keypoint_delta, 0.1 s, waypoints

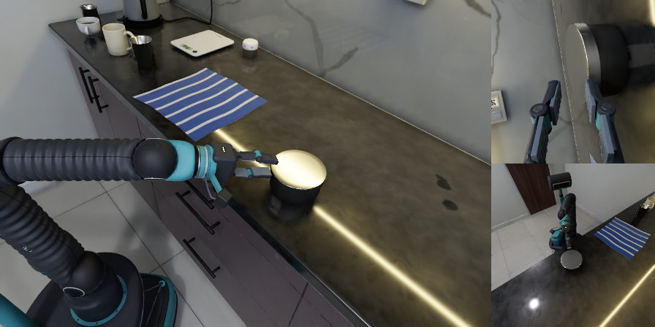R 72 456 466, 93 27 26, -26 96 -7, 28. Camera 539, 4 70 72, 100 -6 0

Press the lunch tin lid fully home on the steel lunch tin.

R509524502500504500499504500
